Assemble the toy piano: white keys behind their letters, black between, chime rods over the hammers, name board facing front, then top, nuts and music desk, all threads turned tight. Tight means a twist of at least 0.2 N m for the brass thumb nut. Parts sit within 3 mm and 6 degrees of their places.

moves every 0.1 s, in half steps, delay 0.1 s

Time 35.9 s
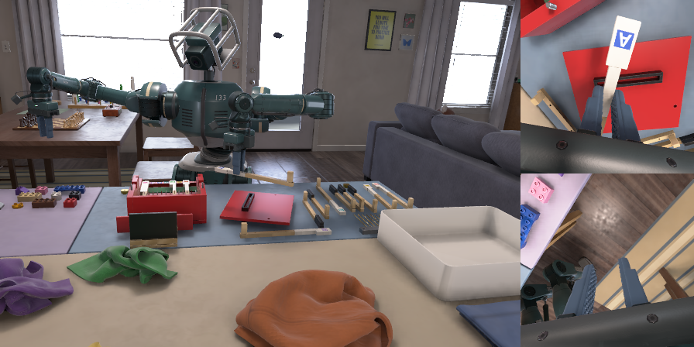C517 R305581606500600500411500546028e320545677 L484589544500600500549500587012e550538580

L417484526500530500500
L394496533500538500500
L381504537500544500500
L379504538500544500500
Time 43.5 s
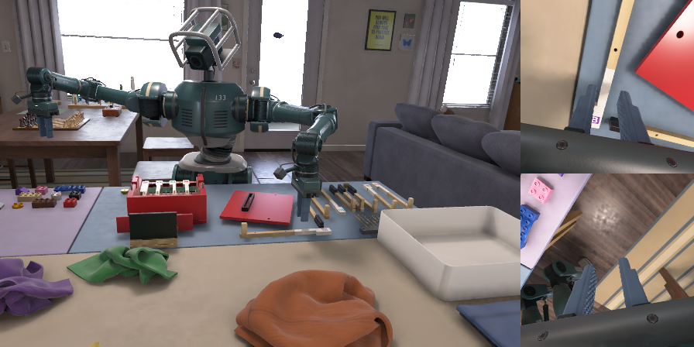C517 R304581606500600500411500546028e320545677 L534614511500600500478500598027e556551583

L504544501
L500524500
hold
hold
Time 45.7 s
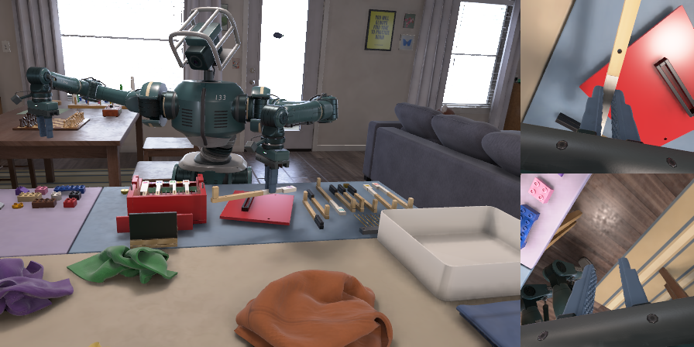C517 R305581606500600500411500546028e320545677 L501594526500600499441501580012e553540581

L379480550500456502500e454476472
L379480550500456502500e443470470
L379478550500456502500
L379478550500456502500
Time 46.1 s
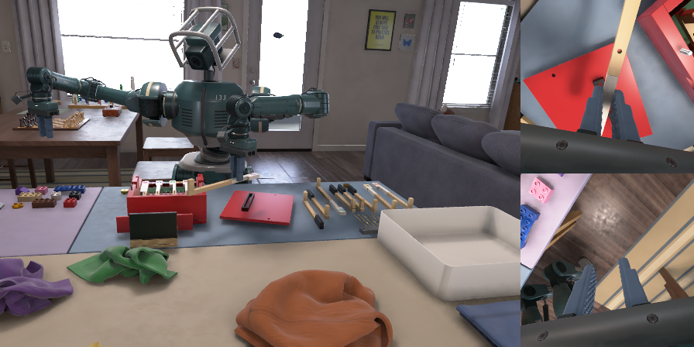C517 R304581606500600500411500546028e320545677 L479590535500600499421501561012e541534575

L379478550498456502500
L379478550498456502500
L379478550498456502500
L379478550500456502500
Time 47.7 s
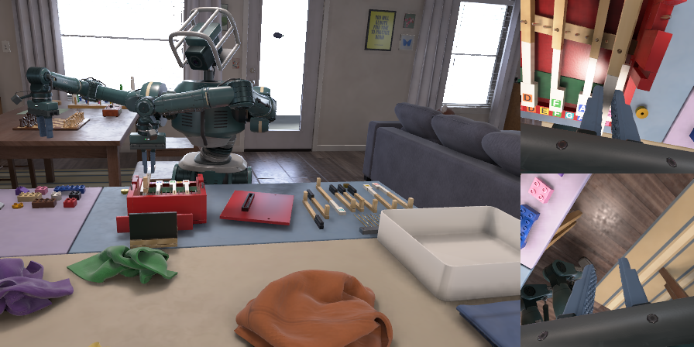C517 R305581606500600500411500546028e320545677 L410601565500600498402500479012e484532570

L500500500
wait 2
L500500500
L500502500502500500500
L500508500
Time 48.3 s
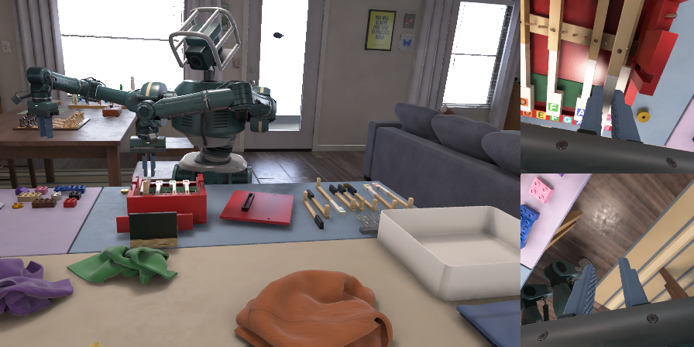C517 R304581606500600500411500546028e320545677 L410602565500600498402500480012e484533570

L500516500502500500500
L500520500
L498522500
L498522500
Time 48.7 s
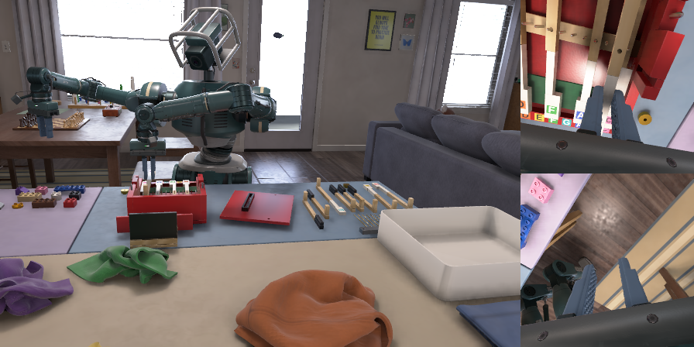C517 R304581606500600500411500546028e320545677 L410605565501600499402500480012e483535570

L500522498
L502520498
L500518500
L500518500
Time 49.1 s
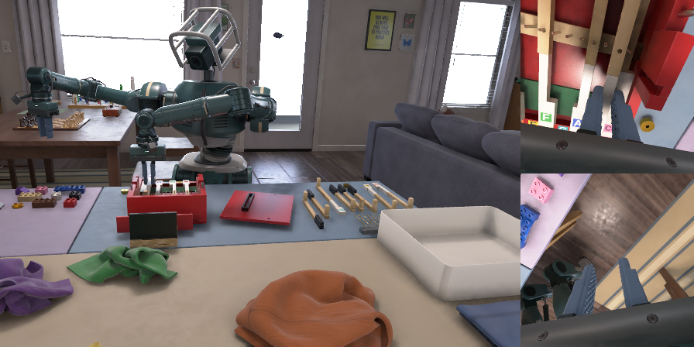C517 R305581606500600500411500546028e320545677 L410610564501600499402500480012e483537569

L500518500500502500500
L502512500
L500504500
hold
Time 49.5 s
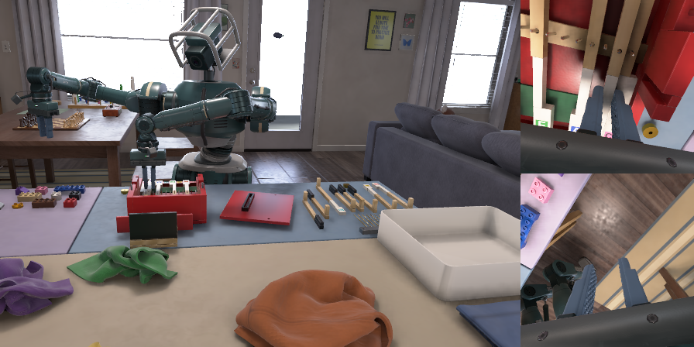C517 R304581606500600500411500546028e320545677 L410612565501600499402501480012e483538569

hold
L500500500500500500510
L500500500500500500506
hold
hold
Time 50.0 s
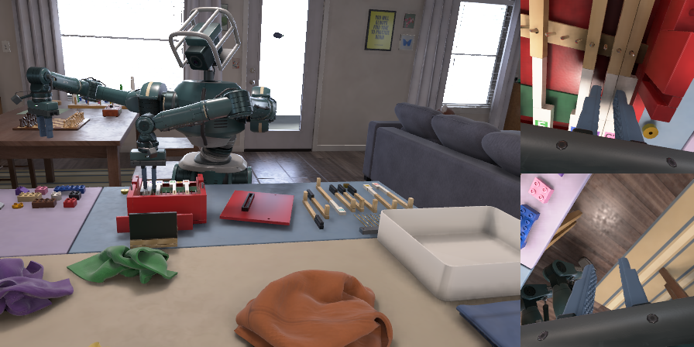C517 R304581606500600500411500546028e320545677 L410613564501600499402501480018e483538569

hold
hold
L502466500
L511432502
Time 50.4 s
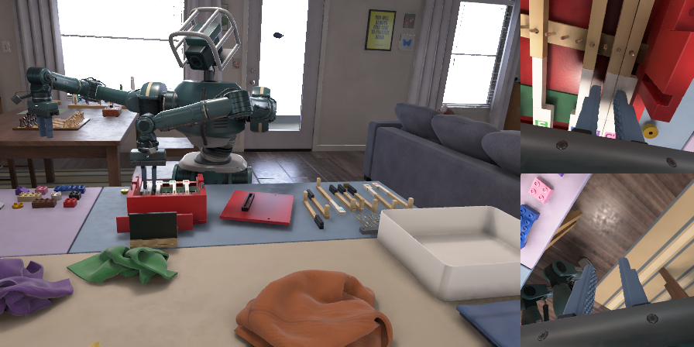C517 R304581606500600500411500546028e320545677 L410610564501600500402501480018e483537569

L536408505
L565410510500500500509
L596436512
L618472518
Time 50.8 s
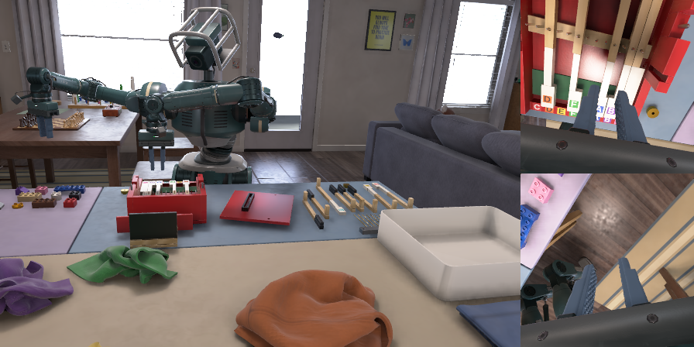C517 R304581606500600500411500546028e320545677 L422593566500600499402500480027e497527569

L630496518
L632506519
L632512519
L632512519
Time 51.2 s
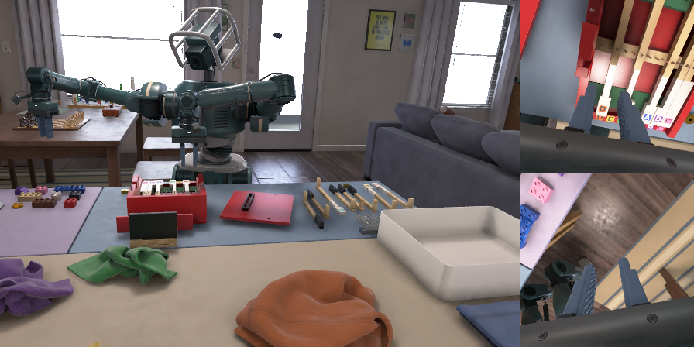C517 R304581606500600500411500546028e320545677 L449593570500600499402500480027e524525572

L634512521
L632512521e628514561
L633512523e627520575
L631512524e621528589
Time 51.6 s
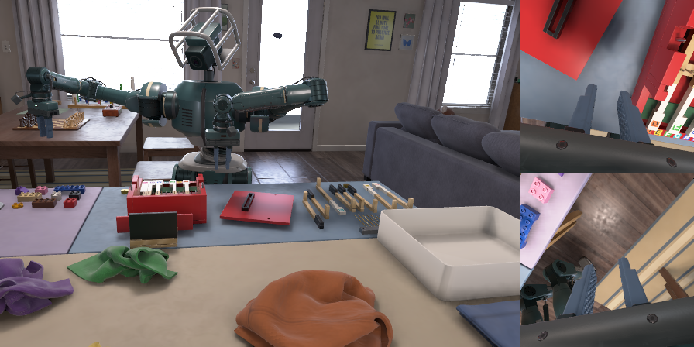C517 R304581606500600500411500546028e320545677 L477595574500600499402500480027e551529584

L631512524e616538604
L631512524e608550618
L631512526e597558632
L632512528e578564642
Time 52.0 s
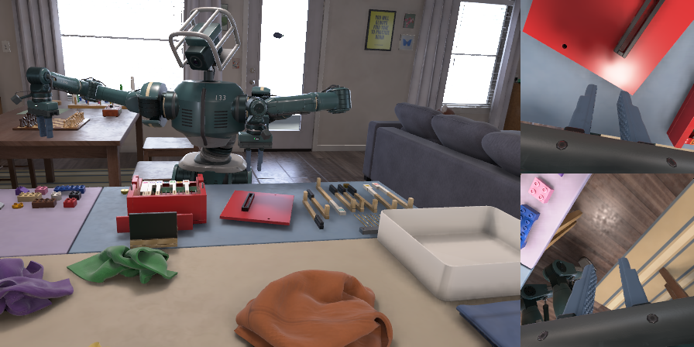C517 R305581606500600500411500546028e320545677 L504597579499600500402499480027e574538608

L632512528
L634510529
L634512529
L632512529
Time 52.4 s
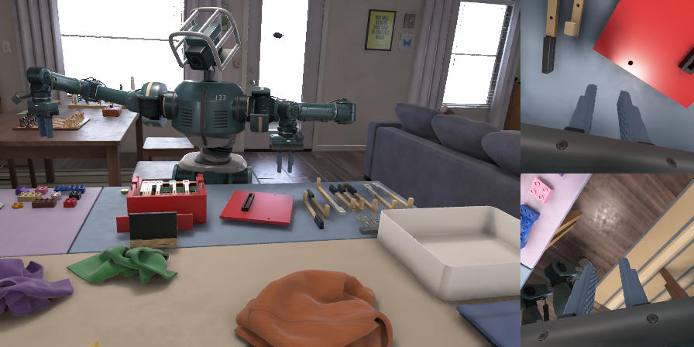C517 R305581606500600500411500546028e320545677 L531599584499600499402499480027e583554639

L632512531e487564614
L632510531
L632512531e478526588
L633512533e481488579
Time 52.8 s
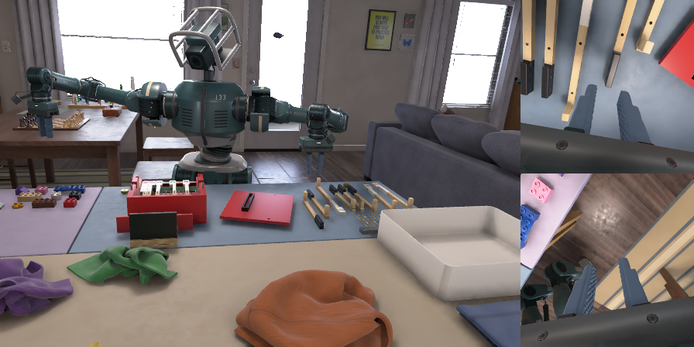C517 R305581606500600500411500546028e320545677 L561601591499600499402499480027e580564661

L633510533e484476562
L633508535e486486543
L633510535502500498500e489498529
L633510535e493500518
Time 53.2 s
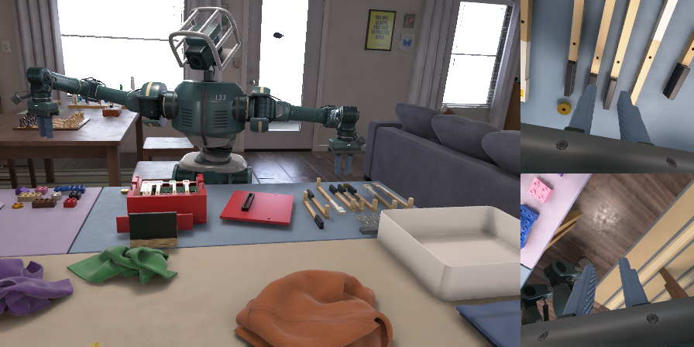C517 R304581606500600500411500546028e320545677 L585603597499600500402499480027e577561671

L631510536e497500507
L629510536e502496498
L629510536e509492482
L623514535502502498500e512490475
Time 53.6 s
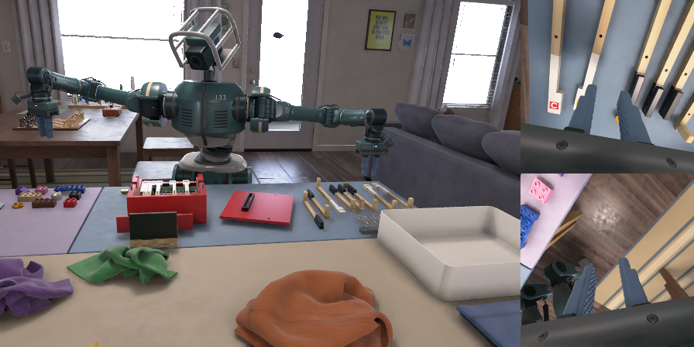C517 R304581606500600500411500546028e320545677 L611605604499600500402499480027e577561671

L590528525e508492480
L556540516e506496487
L526532507e503500493
Le501504496
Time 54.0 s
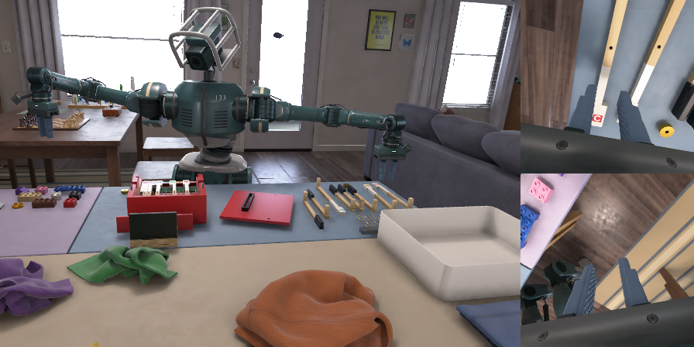C517 R305581606500600500411500546028e320546677 L624611608500600500402500481027e578560668

hold
hold
L501524504
L499546506
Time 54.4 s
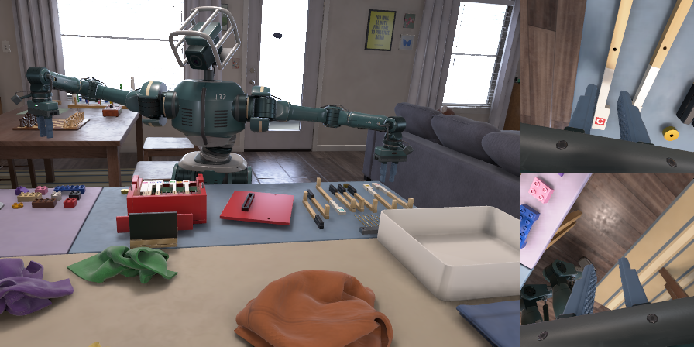C517 R304581606500600500411500546028e320545677 L625613608500600500402500481027e578560668

L499554506
L499542504
L500524502
hold
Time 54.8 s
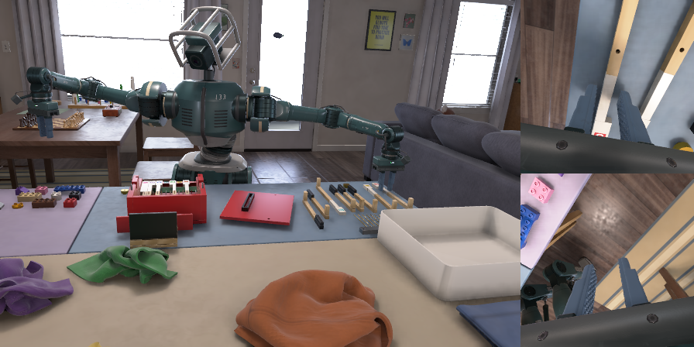C517 R304581606500600500411500546028e320545677 L624621609500600500402500481027e578561668

hold
L500500500500500500473
hold
hold
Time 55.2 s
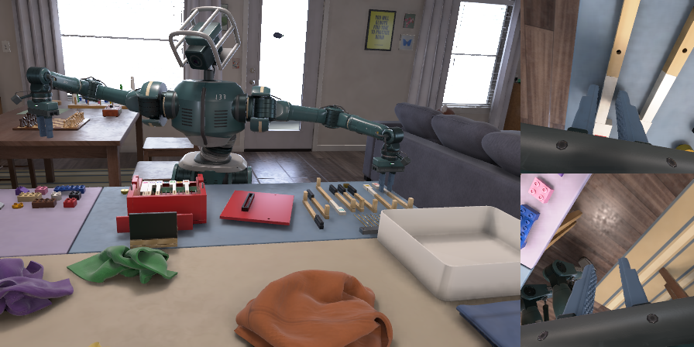C517 R304581606500600500411500546028e320545677 L624622609500600500402500481014e578561668

hold
hold
hold
L496468499
L487438494e499500504
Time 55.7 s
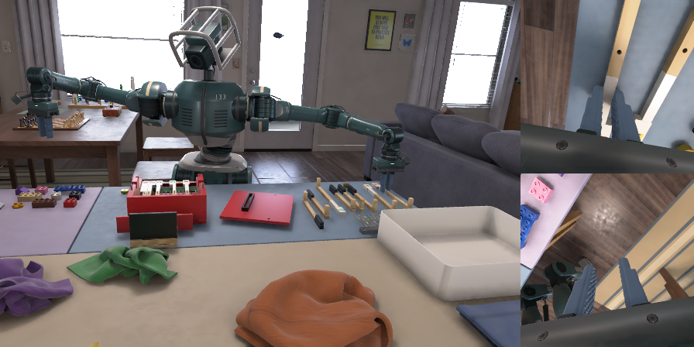C517 R305581606500600500411500546028e320545677 L624621609500600500402500481012e578560668

L456424484
L425430470
L399452461
L386474457e497504507
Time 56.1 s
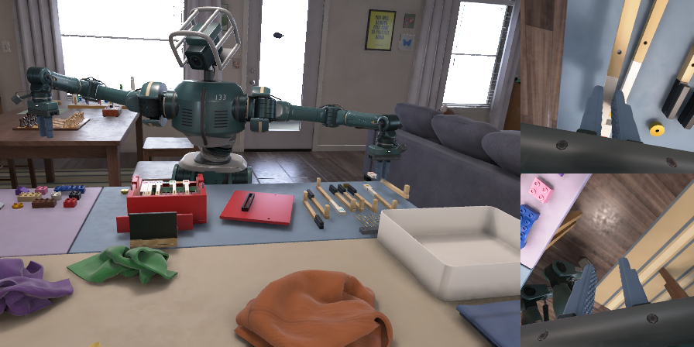C517 R304581606500600500411500546028e320545677 L611606603501600500402501481012e577560671

L379486456e500506500
L379488454e506502487
L378488456e508500480
L376488457498498502500e511498471
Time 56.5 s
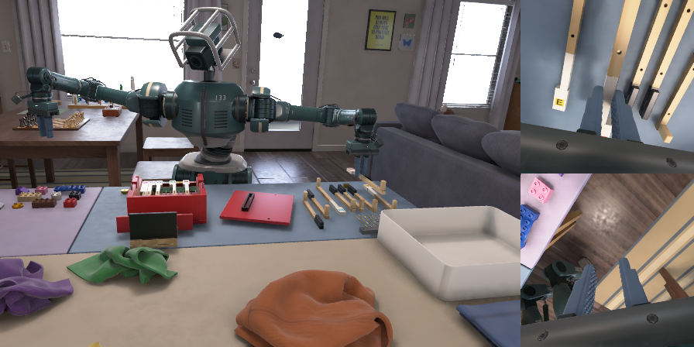C517 R304581606500600500411500546028e320545677 L589603596501600500402501481012e578560669

L376488459e514492457
L376488461e516488448
L374488461e520484433
L375486463e517480421
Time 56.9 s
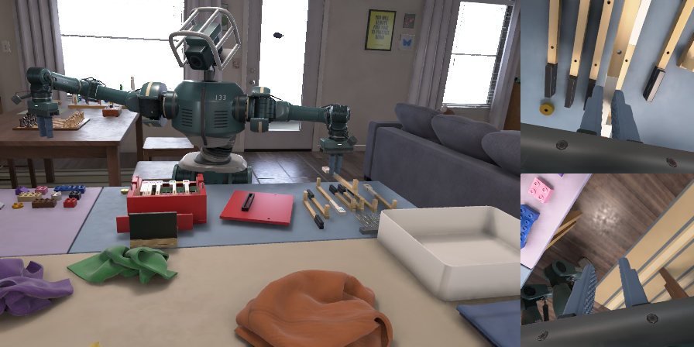C517 R304581606500600500411500546028e320545677 L563600588501600500402501480012e581558658

L374488467
L374484467
L372490472
L372488472
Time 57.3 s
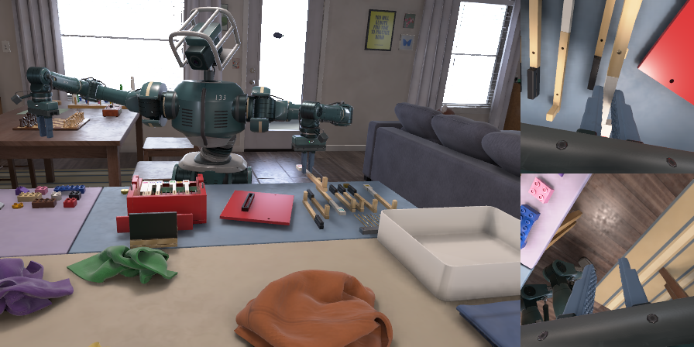C517 R305581606500600500411500546028e320545677 L537598582501600500402501480012e583552637

L373486474
L371486476e464458364
L372486480e448454367
L372486482
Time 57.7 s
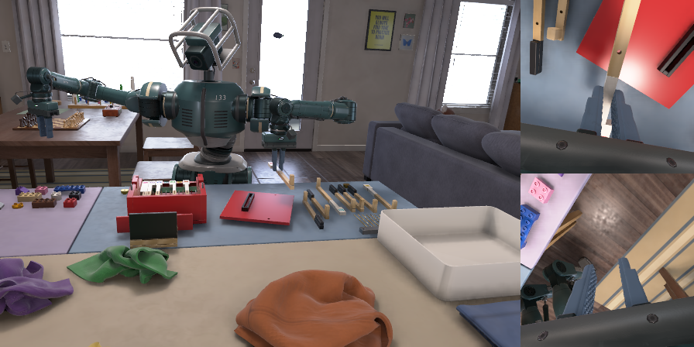C517 R305581606500600500411500546028e320545677 L508595576501600500402501480012e575544609

L373486484
L371486484
L371486486
L372486490e390468413
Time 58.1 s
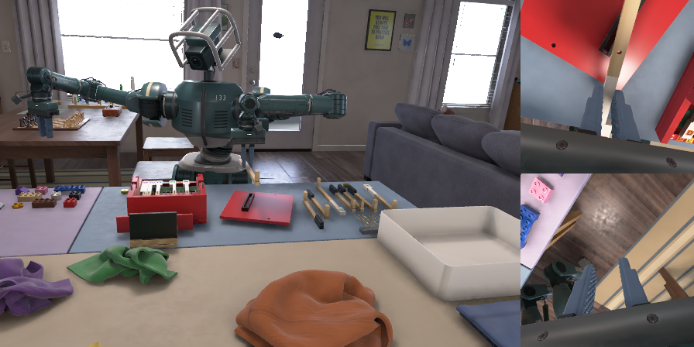C517 R305581606500600500411500546028e320545677 L485592574501600500402501480012e555537585

L372486492e384468427
L374488492e385472441
L385498494
L403512494
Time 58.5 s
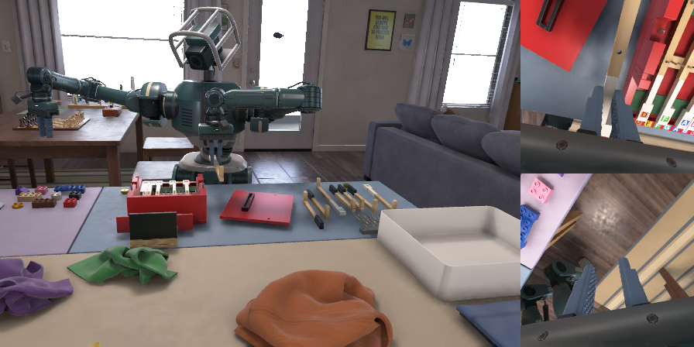C517 R304581606500600500411500546028e320545677 L458590573501600500402501480012e531531572

L436532496499500504500
L469546498
L491534498500500502500
hold
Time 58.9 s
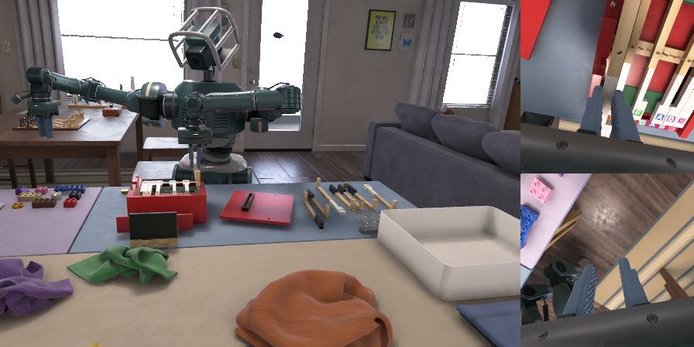C517 R305581606500600500411500546028e320545677 L447597572500600500402500480012e522535568

hold
L502500500
hold
hold
L500516500
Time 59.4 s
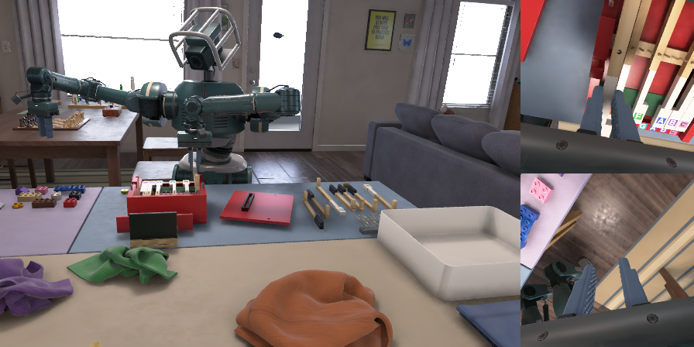C517 R304581606500600500411500546028e320545677 L447597572500600500402500480012e522535568

L502532500
L502542500
L502542500
L500538500
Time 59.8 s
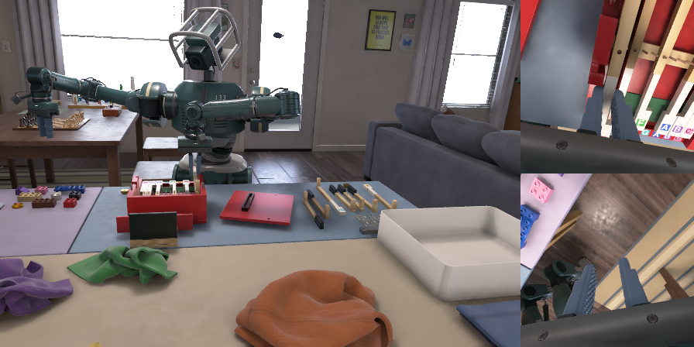C517 R304581606500600500411500546028e320545677 L447604572500600500402500480012e522539567

L500530500
L500524500
L500522500
hold
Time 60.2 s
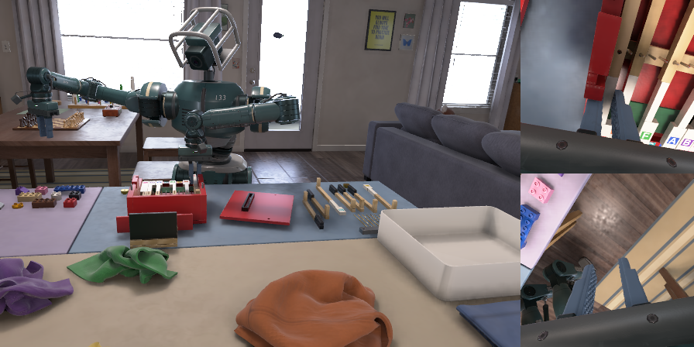C517 R304581606500600500411500546028e320545677 L447610572500600500402500480012e521542567

L500504500
hold
L500500500
L500500500500500500510
L500500500500500500506
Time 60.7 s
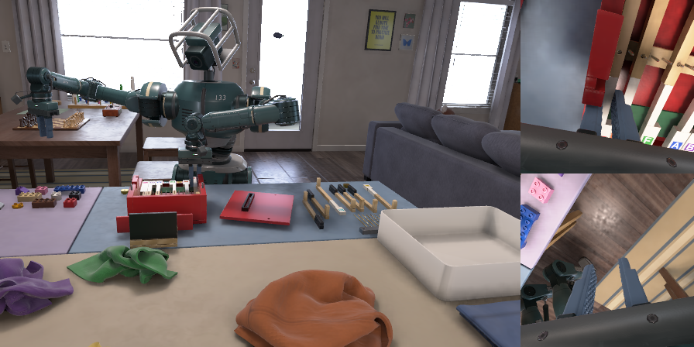C517 R304581606500600500411500546028e320545677 L447611572500600500402500480012e521542567

hold
hold
hold
hold
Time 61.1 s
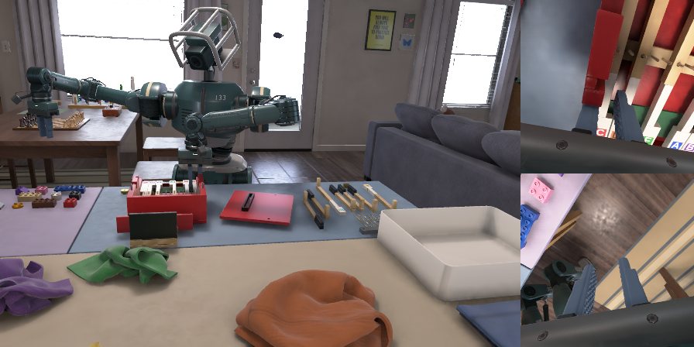C517 R304581606500600500411500546028e320545677 L447611572500600500402500480018e521542567

L500468500
L502434500
L513406502
L531402504500500500509
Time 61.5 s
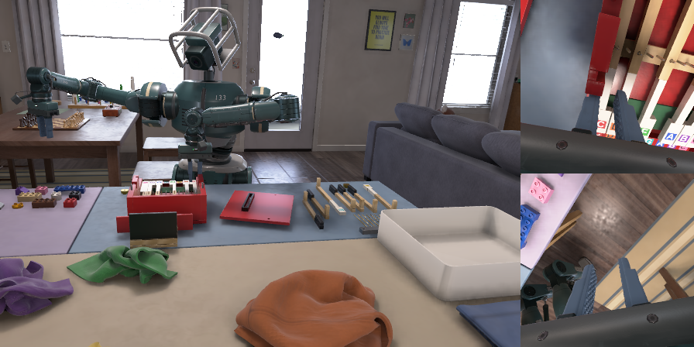C517 R304581606500600500411500546028e320545677 L448602572500600500402500480018e523536568

L569434507
L604478510500502498500
L624508511e618510555
L629516512e623520568
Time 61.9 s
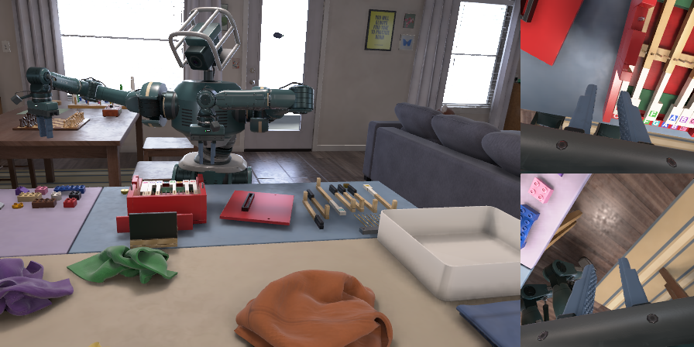C517 R305581606500600500411500546028e320545677 L467592574500600500402500481027e542534576

L627518514500502500500e620524583
L627518514
L625516516500502498500
L625516516
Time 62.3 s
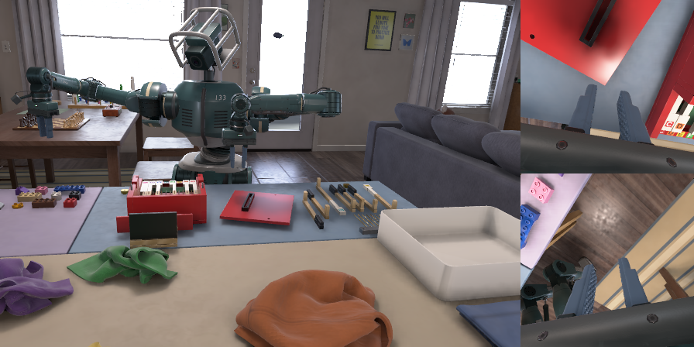C517 R305581606500600500411500546028e320545677 L493595577499600499402499482027e567540596

L626516518
L628516520502502498500
L626516520
L624516521
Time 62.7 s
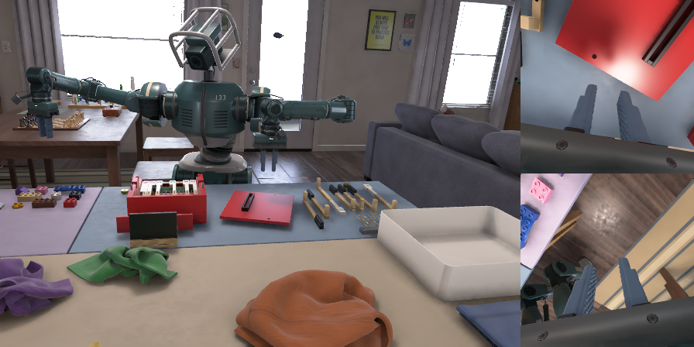C517 R305581606500600500411500546028e320545677 L516598580499600500401499483027e581549624

L627516522
L627516524500502498500
L623516525e493532609
L623514525e488530596
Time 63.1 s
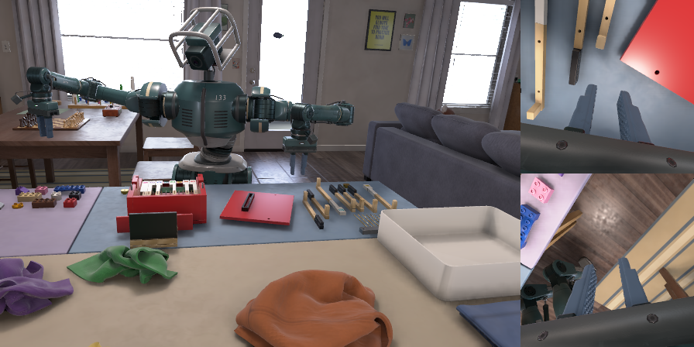C517 R305581606500600500411500546028e320545677 L542601585500600500401500484027e583556651

L625514527500502498500e483524579
L624514529e482516565
L624514529e482512556
L624516529e485510540
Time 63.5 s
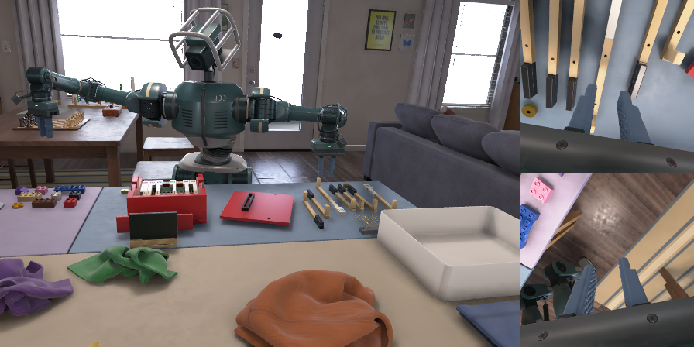C517 R304581606500600500411500546028e320545677 L568604590500600500401500485027e579560666

L624516531502502498500e489506529
L622514531e493502518
L620514532500502500500e496500511
L616514529500502500500e500500500
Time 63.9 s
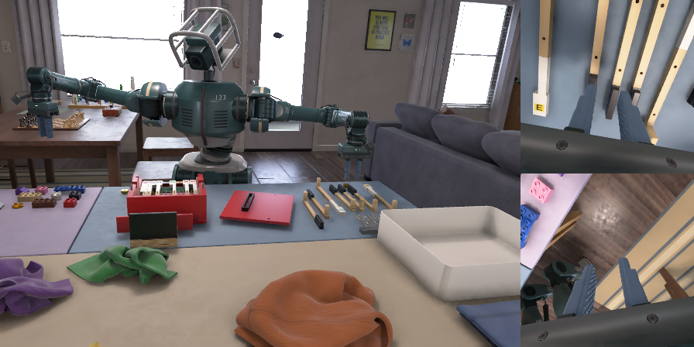C517 R304581606500600500411500546028e320545677 L593607597500600500401500486027e577561670

L592516523
L564518514
L532512506
hold
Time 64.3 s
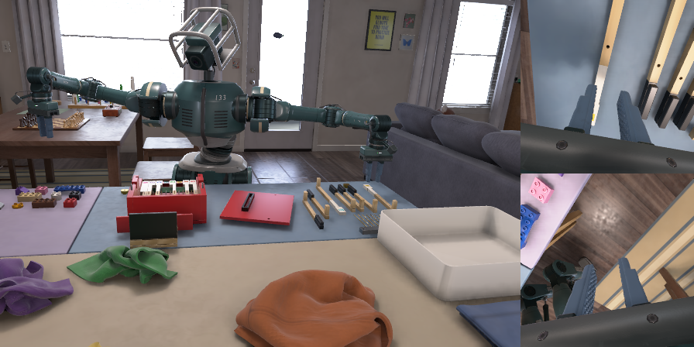C517 R304581606500600500411500546028e320545677 L611611601499600500401499487027e578560669

hold
hold
hold
L501524504
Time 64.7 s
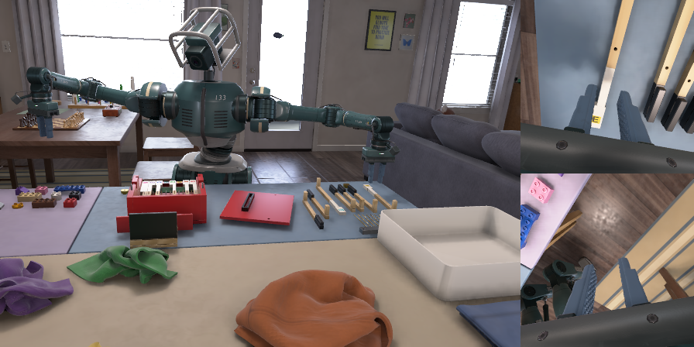C517 R304581606500600500411500546028e320545677 L611611601500600500401500487027e578560669

L499548506500502500500
L499554506e496506509
L498542502e497510505
L500524502
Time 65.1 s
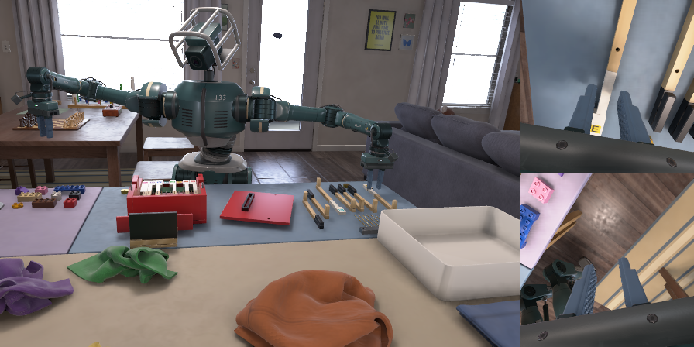C517 R305581606500600500411500546028e320545677 L611619602500600500401500488027e577561670

hold
hold
L500500500500500500473
hold
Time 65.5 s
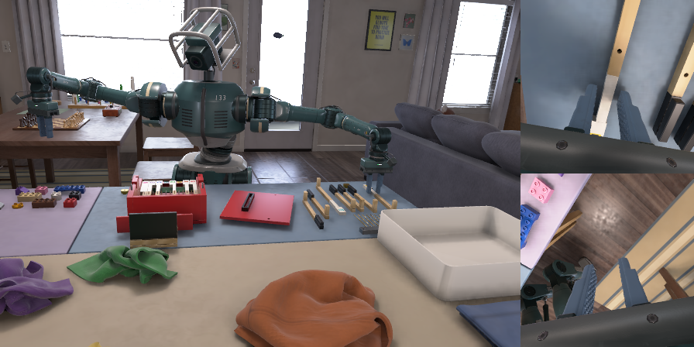C517 R304581606500600500411500546028e320545677 L611621603500600500401500487024e577561670

hold
hold
hold
hold
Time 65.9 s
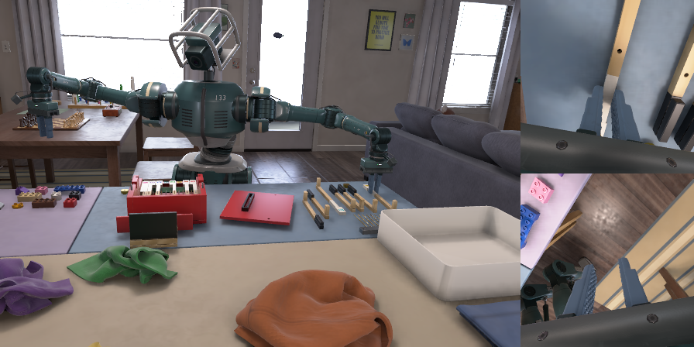C517 R304581606500600500411500546028e320545677 L611621603500600500401500487012e577561670

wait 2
L496466499
L483434495
L451424487e497500507
L416432477500498500500
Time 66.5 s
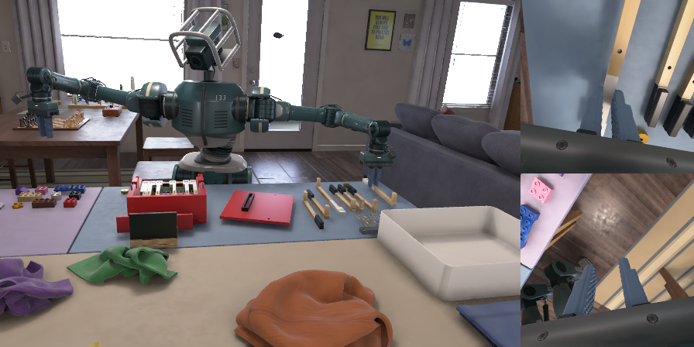C517 R304581606500600500411500546028e320545677 L604609601500600500401500488012e577561671

L390452470
L377472467500498500500e503500493
L373484465e507504482
L371486464e512498469
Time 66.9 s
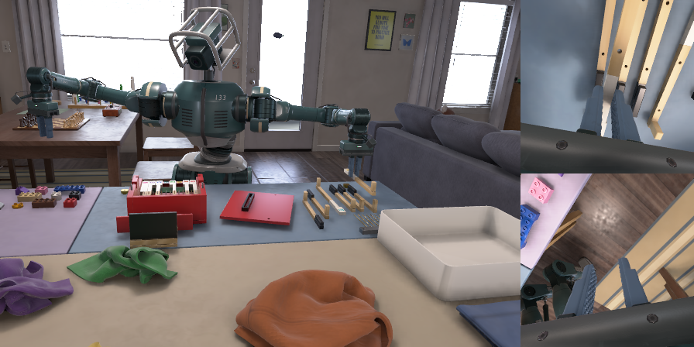C517 R304581606500600500411500546028e320545677 L583603595501600499401501486012e577561670

L369486466498498502500e515492460
L369484466e518488446
L370484468498498502500e519482429
L370486468e520476415
